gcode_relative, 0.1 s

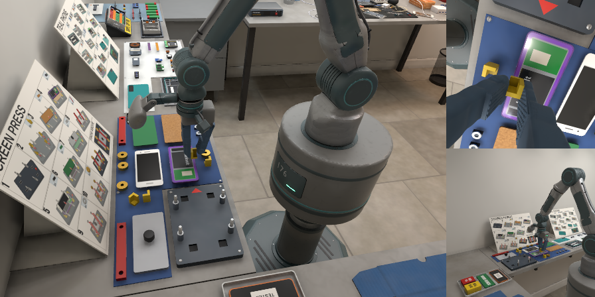R 454 -100 54, 0 -1 -100, 96 -27 0, 17. Base. Camera 754 540 657, -41 -65 -64, -87 49 6

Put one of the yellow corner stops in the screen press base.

G91 G1 X14.6 Y19.1 Z0.5 A0.0 B0.0 C0.0 S12.1
